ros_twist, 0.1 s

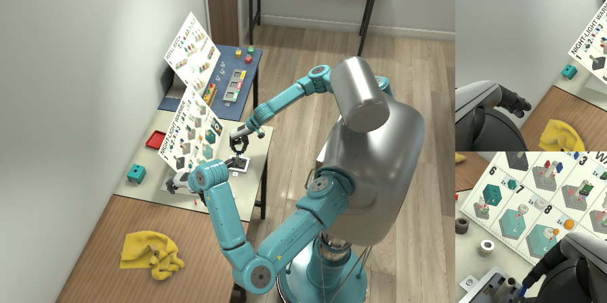R 511 -64 84, -7 19 -98, 94 34 0, 8, tips 16 30 124, 16 60 125, 7 45 63. L 409 401 425, 0 0 -100, -100 0 0, 96, tips 15 12 123, 21 -106 124, 4 -106 125. Base. Camera -59 880 1419, 35 -53 -77, -87 -50 -6

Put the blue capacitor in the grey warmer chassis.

right_twist: {linear: {x: -0.003, y: 0.003, z: -0.060}, angular: {x: -0.01, y: 0.00, z: -0.15}}
right_gripper: {position: 0.000}
right_thumb: {thumb_x: 0.000, thumb_y: 0.000, thumb_z: 0.000}
right_index: {index_x: 0.000, index_y: 0.000, index_z: 0.000}
right_middle: {middle_x: 0.000, middle_y: 0.000, middle_z: 0.000}
left_twist: {linear: {x: 0.000, y: 0.000, z: 0.000}, angular: {x: 0.00, y: 0.00, z: 0.00}}
left_gripper: {position: 0.096}
left_thumb: {thumb_x: 0.000, thumb_y: 0.000, thumb_z: 0.000}
left_index: {index_x: 0.000, index_y: 0.000, index_z: 0.000}
left_middle: {middle_x: 0.000, middle_y: 0.000, middle_z: 0.000}
cmd_vel: {linear: {x: 0.000, y: 0.000}, angular: {z: 0.00}}
